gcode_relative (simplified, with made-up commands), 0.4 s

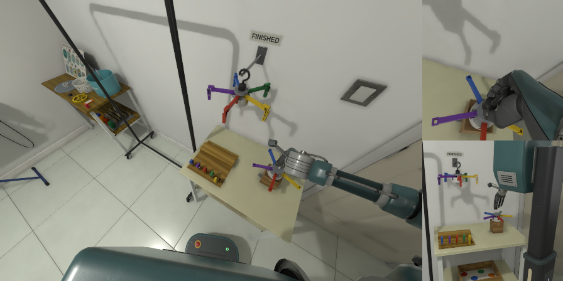R 483 -271 203, 15 12 -98, 77 -64 3, 20, tips 15 27 124, 21 62 125, 4 63 125, -12 57 122, -28 59 109. Base. Camera 126 4 787, 60 8 -80, 13 -99 0

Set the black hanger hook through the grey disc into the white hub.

G91 G1 X-1.7 Y-7.3 Z-11.1 A0.0 B0.3 C-0.5 S5.1
